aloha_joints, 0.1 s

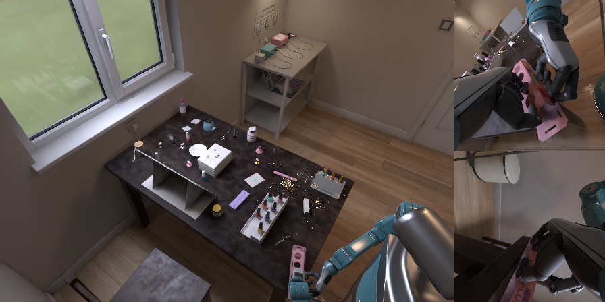R joints 1 30 -51 120 11 -34 -62, 335 -14 757, 75 14 -64, -19 98 -1, 22, tips 17 21 107, 17 72 108, 6 43 74. L joints 39 28 -61 111 50 -64 -15, 366 10 783, 0 0 -100, -19 98 0, 16, tips 17 -25 107, 17 -68 107, 6 -44 74. Torso joints 286. Base. Camera 454 541 2058, 31 -64 -71, -90 -44 0
[0.680, 0.481, -1.070, 1.933, 0.868, -1.123, -0.270, 0.16, 0.017, -0.025, 0.107, 0.017, -0.068, 0.107, 0.006, -0.044, 0.074, 0.024, 0.515, -0.883, 2.101, 0.198, -0.592, -1.085, 0.23, 0.017, 0.021, 0.107, 0.017, 0.072, 0.108, 0.006, 0.043, 0.074, 0.286, 0.000, 0.000, 0.000]

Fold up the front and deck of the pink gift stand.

[0.684, 0.480, -1.072, 1.929, 0.871, -1.131, -0.272, 0.19, 0.017, -0.025, 0.107, 0.016, -0.073, 0.110, 0.006, -0.044, 0.074, 0.025, 0.516, -0.882, 2.102, 0.202, -0.591, -1.083, 0.24, 0.016, 0.021, 0.107, 0.015, 0.073, 0.108, 0.006, 0.043, 0.074, 0.286, 0.000, 0.000, 0.000]
